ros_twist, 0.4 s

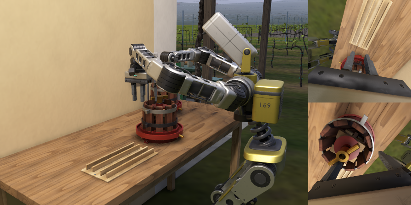R 416 37 218, 0 0 -100, -81 -58 0, 109. L 440 290 272, 0 0 -100, 100 0 0, 30. Base. Camera -215 1405 598, 44 -86 -26, -89 -46 -1

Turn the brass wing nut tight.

right_twist: {linear: {x: 0.058, y: -0.100, z: -0.002}, angular: {x: 0.00, y: 0.00, z: 0.00}}
right_gripper: {position: 0.110}
left_twist: {linear: {x: 0.000, y: 0.000, z: 0.000}, angular: {x: 0.00, y: 0.00, z: 0.00}}
left_gripper: {position: 0.030}
cmd_vel: {linear: {x: 0.000, y: 0.000}, angular: {z: 0.000}}
